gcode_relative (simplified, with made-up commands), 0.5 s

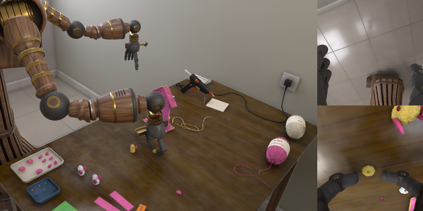R 504 -578 13, 10 2 -99, -17 98 0, 32, tips 0 -26 129, 23 103 129, 0 24 131, -23 103 129. L 699 236 13, 0 0 -100, 0 -100 0, 126, tips 0 76 145, 23 -74 147, 0 -74 147, -23 -74 147. Camera 69 -1421 814, 39 76 -53, 91 -40 9

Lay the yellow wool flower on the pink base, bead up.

T1 G91 G1 X0.6 Y0.0 Z-11.9 A0.0 B0.0 C0.0 S30.1
T1 M100 (thumb) 0.0 1.4 -0.1
T1 M100 (middle) 0.0 -1.7 -0.1
